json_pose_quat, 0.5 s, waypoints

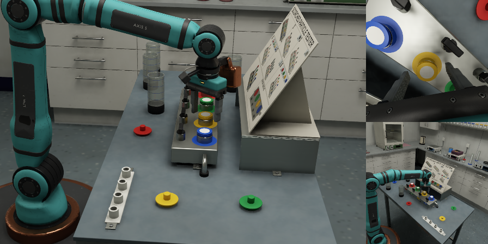R 584 239 95, 0 0 -100, -99 10 0, 78. Base. Camera 1331 -956 753, -51 74 -44, 81 58 2
{"arm": {"position": [0.584, 0.239, 0.095], "rotation": [0.000, -0.670, 0.743, 0.003], "gripper": 0.078}, "base": [0.000, 0.000, 0.000]}

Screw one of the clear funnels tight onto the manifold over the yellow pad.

{"arm": {"position": [0.565, 0.244, 0.152]}}
